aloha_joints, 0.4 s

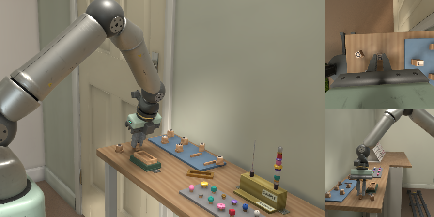R joints 2 46 21 97 13 35 -91, 568 212 26, -2 39 -92, 100 5 0, 15. Torso joints 494. Camera -218 -1070 622, 54 78 -30, 83 -56 3
[0.034, 0.808, 0.367, 1.694, 0.227, 0.617, -1.588, 0.14, 0.494]

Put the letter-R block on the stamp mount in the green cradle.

[0.016, 0.669, 0.321, 1.806, 0.317, 0.533, -1.379, 0.09, 0.494]
